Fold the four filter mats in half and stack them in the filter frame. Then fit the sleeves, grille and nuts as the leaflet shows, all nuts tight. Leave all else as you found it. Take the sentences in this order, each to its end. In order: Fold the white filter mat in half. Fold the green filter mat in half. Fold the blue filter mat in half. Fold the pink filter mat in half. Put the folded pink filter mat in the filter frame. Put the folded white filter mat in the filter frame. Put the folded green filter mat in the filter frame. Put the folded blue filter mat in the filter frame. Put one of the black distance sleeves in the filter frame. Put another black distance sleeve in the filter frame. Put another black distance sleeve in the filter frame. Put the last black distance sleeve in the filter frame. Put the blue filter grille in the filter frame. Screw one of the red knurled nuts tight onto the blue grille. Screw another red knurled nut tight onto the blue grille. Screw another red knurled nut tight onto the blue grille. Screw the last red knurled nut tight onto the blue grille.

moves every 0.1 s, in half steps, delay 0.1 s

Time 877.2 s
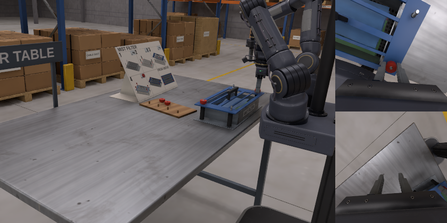C519 R627578708500600500540500408039e673486654 L619603639498600501533500595027e585501583

L500498497498582501500
L500498497500582500500
L500500497499584498500
L500500497499584498500
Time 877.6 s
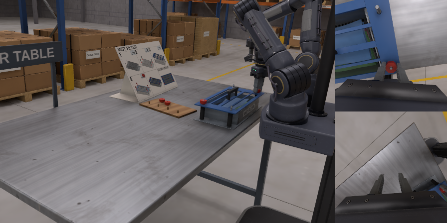C519 R627578708500600500540500408039e673486654 L619603639498600501580501560027e579505584

L500500497500582500500
L500498497500582500500
L500498497500584500500
L500498497500584500500
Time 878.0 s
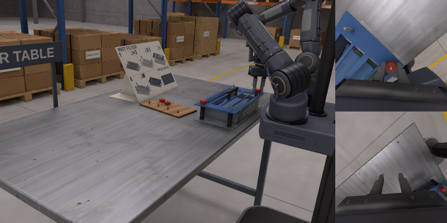C519 R627578708500600500540500408039e673486654 L619603639499600502600500505027e574510584

L500498497500564500500
L500498497500532500500
hold
hold
